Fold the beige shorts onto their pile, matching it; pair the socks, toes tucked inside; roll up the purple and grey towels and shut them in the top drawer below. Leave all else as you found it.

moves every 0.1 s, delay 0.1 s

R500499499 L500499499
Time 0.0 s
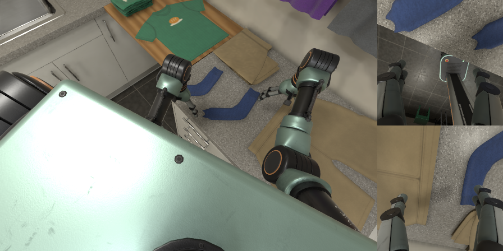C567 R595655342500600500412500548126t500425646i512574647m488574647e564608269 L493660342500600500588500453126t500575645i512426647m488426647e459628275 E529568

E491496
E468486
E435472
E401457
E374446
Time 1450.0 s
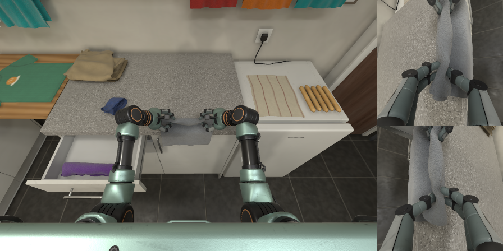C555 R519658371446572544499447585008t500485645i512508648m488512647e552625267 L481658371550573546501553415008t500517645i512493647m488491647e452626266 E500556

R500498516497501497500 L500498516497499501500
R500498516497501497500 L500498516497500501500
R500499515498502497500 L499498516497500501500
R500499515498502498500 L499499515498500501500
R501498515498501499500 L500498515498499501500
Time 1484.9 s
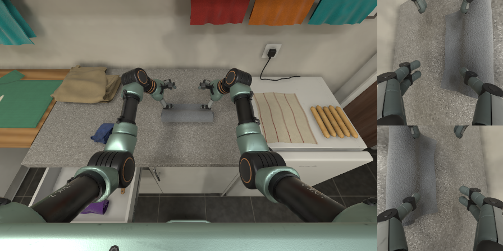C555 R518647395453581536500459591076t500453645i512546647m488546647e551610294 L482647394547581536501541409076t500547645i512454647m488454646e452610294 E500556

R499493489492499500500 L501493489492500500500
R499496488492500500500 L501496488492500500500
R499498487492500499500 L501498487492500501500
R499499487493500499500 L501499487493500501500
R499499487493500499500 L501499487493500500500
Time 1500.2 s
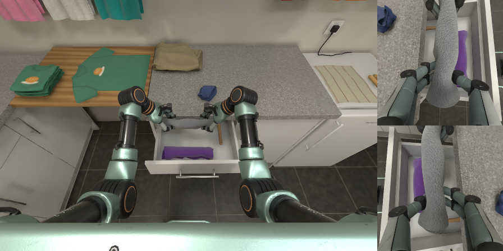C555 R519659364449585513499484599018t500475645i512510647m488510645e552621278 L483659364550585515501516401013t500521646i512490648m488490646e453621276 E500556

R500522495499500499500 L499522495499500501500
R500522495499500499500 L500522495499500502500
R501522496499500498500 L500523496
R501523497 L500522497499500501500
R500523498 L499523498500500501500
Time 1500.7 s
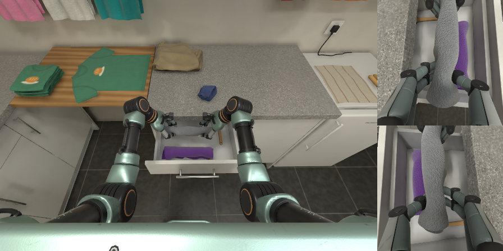C555 R519673363451586512498486599017t500476645i512510647m488510645e552622276 L483673362549586513501514401013t500521646i512491648m488490646e453622275 E500556

R500522498500500499500 L499522499
R500522499501500498500 L499523499501499502500
R500522499 L500521499
R501518499 L500517499501500501500
R501511499501501499500 L500511499
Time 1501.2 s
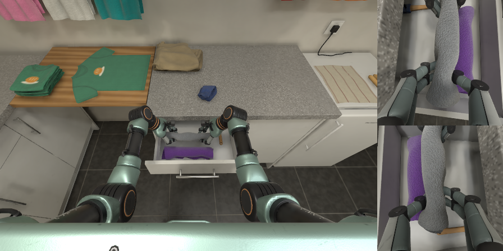C555 R519684363452587512498485599017t500476645i512510647m488510645e552622276 L483683362547587514502515401013t500521646i512491648m488490646e453622275 E500556

R501505499 L499505499
L499501499
hold
hold
hold
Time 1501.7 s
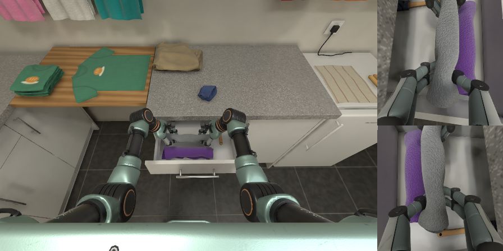C555 R519685363453587513499484599017t500476645i512510647m488510645e552622276 L483685362547587514501515401013t500521646i512491648m488490646e453622275 E500556

hold
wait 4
R500500500 L500500499
R500502500 L500502499
R500504500 L499505500501500501500
R501506500501500500500 L499506500
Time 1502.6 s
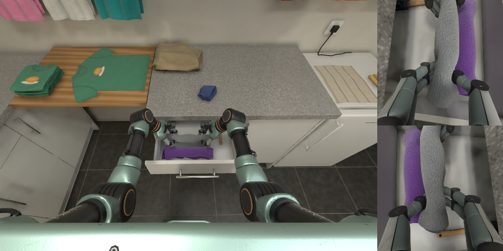C555 R519687363453587513499484599017t500476645i512510647m488510645e552622277 L483687362547587515501516401013t500521646i512491648m488490646e453622275 E500556

R501507500 L500507500501500500500
R501507501 L500507501
R500507502501499500500 L499506503501500500500
R500506503 L499506503
R501505504502500500500 L499506504502500501500
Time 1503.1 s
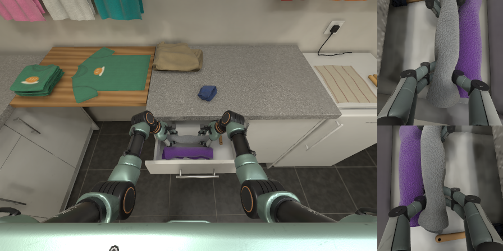C555 R519691364452587514498483599017t500476645i512510647m488510645e553621278 L483691364547587516501517401013t500521646i512491648m488490646e452621277 E500556

R501504505503501499500 L500504504503500501500
R500504505503500499500 L500503505504500501500
R500503505503500499500 L499503506503500501500
R500502506503500499500 L499503507503500501500
R500503506503500499500 L500503507503500501500
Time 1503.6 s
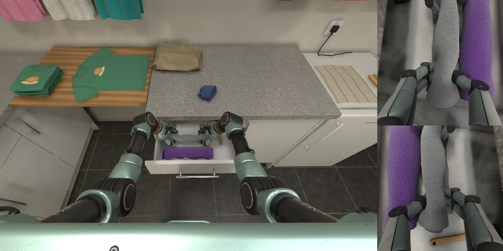C555 R519693368454587519499478598017t500476645i512510647m488510645e553620280 L483693367545587520501522402013t500521646i512490648m488490646e452620279 E500556

R501503507503500499500m500494498 L500503505503500501500
R501503506504500499500 L500502506504500501500
R501502506504501499500 L500503506504499501500
R500503505503501499500 L499502506504499501500
R500502505503500499500i500489496 L499502504
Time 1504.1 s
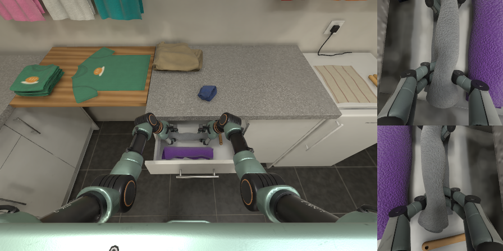C555 R519696372455586524499473596017t500476645i512510647m488510646e552619282 L483695371544586526502528404013t500521645i512490648m488490646e452619280 E500556

R500501503 L499501503502500501500
hold
hold
hold
R501497496499500500500 L500497496498500500500
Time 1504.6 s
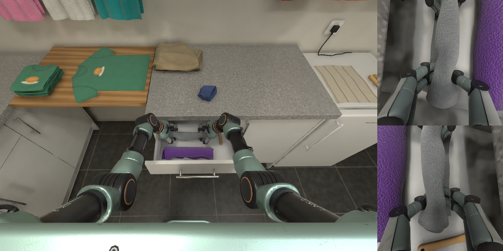C555 R519696373455586525498471596017t500476645i512510647m488510646e552618283 L483696372543586527502529404013t500520645i512490648m488490646e453619281 E500556

R501494494497500501500 L500494494496500499500
R501492492494500501500 L500491492494501499500
R501490491492500501500 L499491491493501499500
R501491491492500501500 L499491491492500499500
R501491491491499501500 L499491490491500499500
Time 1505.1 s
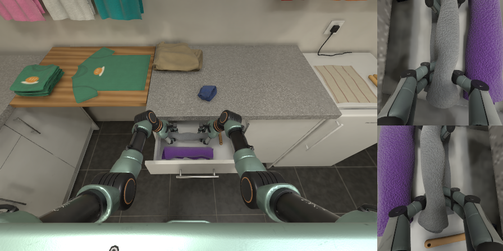C555 R519693369454587517499481598017t500476645i512510647m488510645e553618283 L483693368545588518502519402013t500521646i512491648m488490646e452619282 E500556

R501492491491499501500 L500491491491500498500
R501492491490500501500 L500492492490500498500
R501493491490500501500 L499493492490500498500
R500493491490500502500 L499493491490500499500
R500495491490499502500 L499495492490501499500
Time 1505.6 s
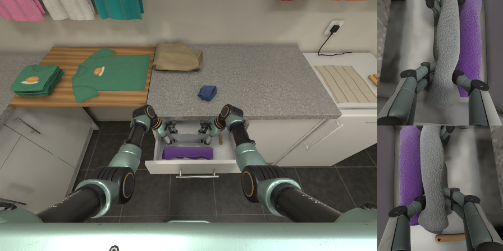C555 R519690365452588502499498600016t500476645i512509647m488509645e554616287 L483690364547588503502502400013t500521646i512491647m488491646e451616285 E500556

R501496492490499502500 L500497492490501498500
R501498493489500501500 L500497493490500498500
R501499494490500501500 L500498493490500498500
R501498494490500502500 L499499494490500498500
R500499494491500502500 L499499494490500498500
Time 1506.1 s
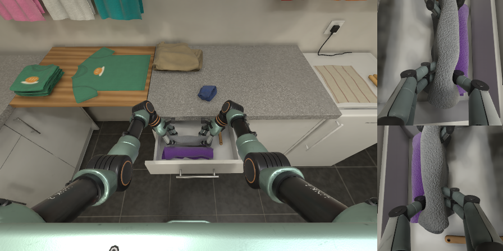C555 R519689361450585486498516599016t500476645i512509647m488509645e555609296 L483689361550586487501485401013t500521646i512491647m488491646e450610293 E500556

R500498495492500501500 L499498495492499499500
R501498496495500501500t500511497 L499498496495500499500
R501497497497500501500 L499498497497500500500
L500498498499500500500
Rt500511496m500495498 L500498497
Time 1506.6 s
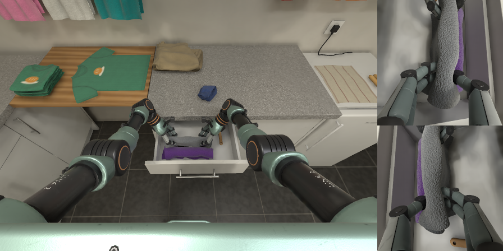C555 R519689360448583478498524597015t500477645i512508647m488508645e556602303 L483689360552583480502476403012t500521646i512492647m488491646e449605299 E500556

hold
hold
hold
R501496497 L500496498
R501493496 L500493497
R501490495 L500490495
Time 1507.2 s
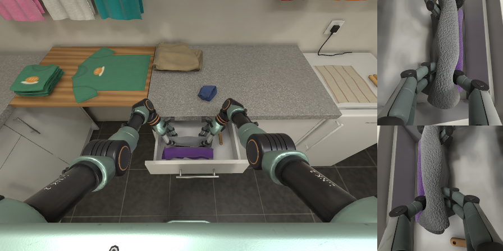C555 R519689360448583479499524597014t500477645i512508647m488508645e556604301 L484689359552583480502476403012t500521646i512492647m488491646e449606298 E500556

R500487494 L499488494
R500486494 L499487495
R500487494 L499487495
R501488496 L500488495
R501488496 L500488496
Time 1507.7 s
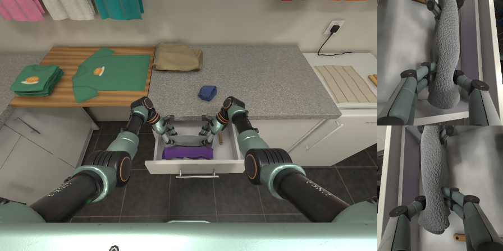C555 R519683358448583479499524597014t500477645i512508647m488508645e555610295 L483683358552583481502476403012t500521646i512492647m488491646e449612292 E500556

R501490496 L499490497
R500493496 L499492497
hold
hold
R501498499
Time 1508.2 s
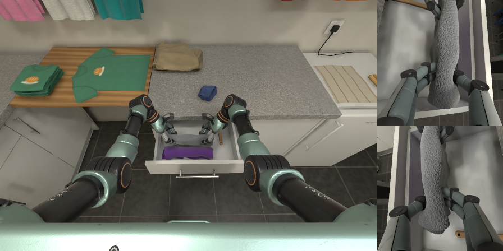C555 R519680357448583479499524597014t500477645i512508647m488508645e555612293 L483680357552583480502476403012t500521646i512492647m488491646e450613290 E500556

R501498499
hold
hold
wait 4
R501501498 L499501498
R501503498 L499503498
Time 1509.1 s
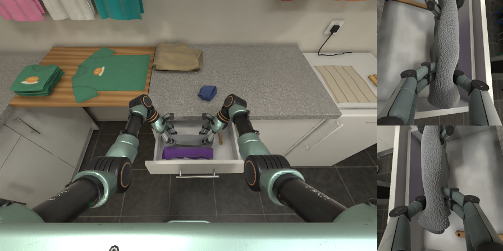C555 R519680357448583479498524597014t500477645i512508647m488508645e555612292 L483680357552583480502476403012t500521646i512492647m488491646e450613290 E500556

R501505497 L499505497
R501507498 L499507497
R501508498 L499508497
R501507498 L499508498
R501507498 L499508499
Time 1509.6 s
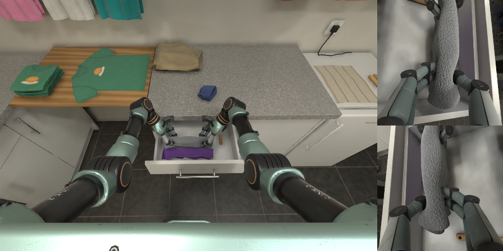C555 R519684357448583478498524597014t500477645i512508647m488508645e555611293 L483684356552583480502476403012t500521646i512492647m488491646e449612291 E500556

R501508499 L499508499
R500508501 L499507501
R500507503501500499500 L499506503501500501500
R501504505502500499500 L499504505
R501502506502500499500 L500503506502500501500
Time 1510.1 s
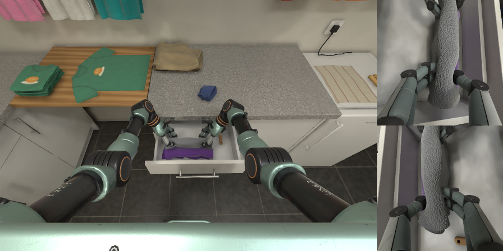C555 R519689358449583479499523597014t500477645i512508647m488508645e555608297 L483688358551584481502477403012t500521646i512492647m488491646e449609295 E500556

R501501507503499499500 L499501507503500501500
R501502506504499499500 L499501506504500501500
R500501506505500499500 L499501507505500501500
R500501506507500498500 L500502506506501501500
R501501506508500498500 L500502506507501502500
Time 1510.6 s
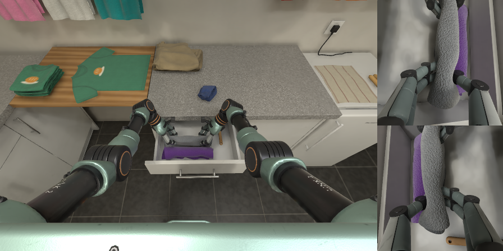C555 R519690363451586486499516599014t500477645i512508647m488508645e555606299 L483690362550586487501484401012t500521646i512492647m488491646e450608297 E500556

R501502505508500499500 L499502505508500502500
R500503505508499499500i500490496 L499502505509500502500
R500503505510499498500 L499503505510500502500
R500503505511500498500 L500503506510500502500
R500504505510500498500t500510497 L500504505510500502500
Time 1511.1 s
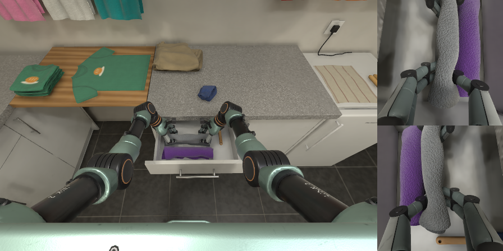C555 R519693367453588501499498600014t500478645i512509647m488509645e554612293 L483692367546589502502501400012t500521645i512491647m488491646e451612291 E500556

R501503504508500499500 L500502504509500501500
R501501502506500499500 L500502502506500501500
R501500500
hold
R501499499501500500500 L499499499501500500500
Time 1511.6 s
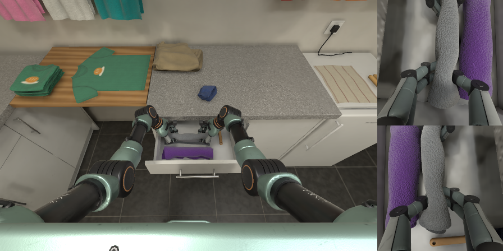C555 R519694369454589506499492600014t500478645i512509647m488509645e553614290 L483694368545589508502508400012t500520645i512491647m488491646e451614288 E500556

hold
hold
hold
R501500500501500500500 L499499500502500500500
R501501502503500499500 L499500502503500501500
R501502503504500499500 L499502503504500501500
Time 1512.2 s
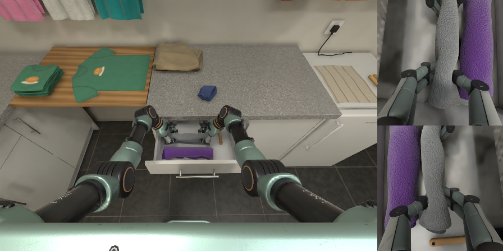C555 R519694369454588508499491600014t500478645i512509647m488509645e553614290 L483694368545589509502510400012t500520645i512491647m488491646e452615288 E500556

R500503503505500499500 L499503503505500501500
R501504503506500499500m500494498 L499504503506500501500
R501505502507500499500 L499504503507500501500
R501505502506500499500 L499505502506500502500
R500506501504500498500 L499506501504500502500
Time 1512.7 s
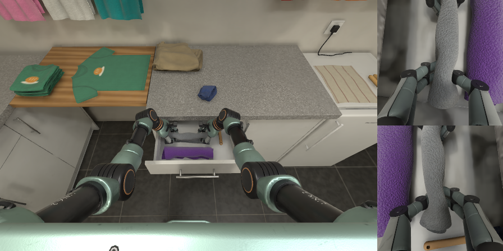C555 R519697371455588516499481598013t500479645i512509648m488509646e553615288 L483696371544588518502519402012t500520645i512491647m488490646e452616286 E500556

R501506500 L500506501
R501506500 L499506500501500501500
R501504499 L499504499
R501503498 L499503497
hold
